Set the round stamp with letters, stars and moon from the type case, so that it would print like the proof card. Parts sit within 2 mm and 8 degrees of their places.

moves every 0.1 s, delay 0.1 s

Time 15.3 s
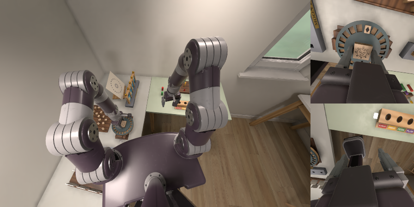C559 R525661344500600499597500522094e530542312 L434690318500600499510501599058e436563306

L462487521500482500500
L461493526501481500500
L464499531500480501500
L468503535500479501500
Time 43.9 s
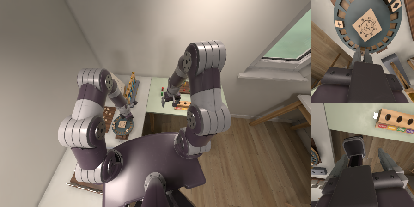C559 R525662344500600499597500522094e530544311 L449691328500600499441501581013e447565311

L500504499
L500505499
L500506499
L500504499
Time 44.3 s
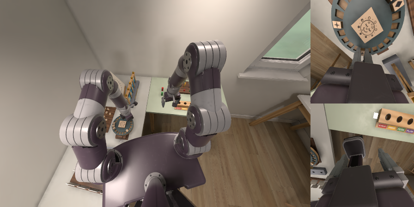C558 R525662344500600499597500522094e530544311 L449693328500600499442501581013e447567312

hold
hold
L500501499500500500510
L500501499500500500507
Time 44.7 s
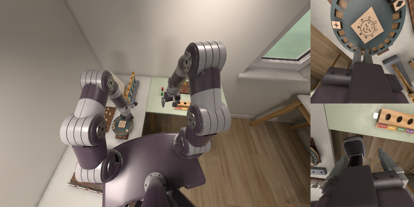C558 R525662344500600499597500522094e530544311 L449694328500600499442500581013e447568313

hold
hold
L500494499
L499487499
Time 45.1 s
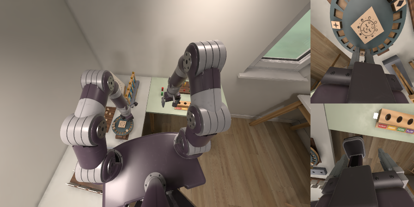C559 R525662344500600499597500522094e530544311 L449694328500600499442501581020e447568313

L490482501
L475481504
L460484508500500500508
L449490510
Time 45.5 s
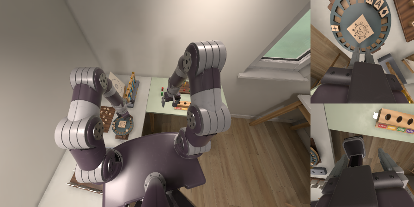C558 R525662344500600499597500522094e530544311 L442687330500600500442500581021e443563310

L444495511
L443497511
L443499511500501501500
L442500512
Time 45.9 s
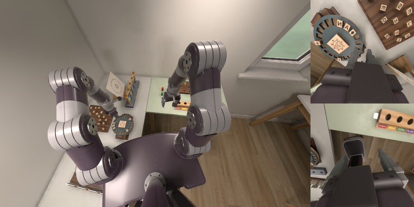C559 R525662344500600499597500522094e531544311 L419685335501600500442501581028e428563308

L443501511
L443503511
L443505511501501501500
L443508511
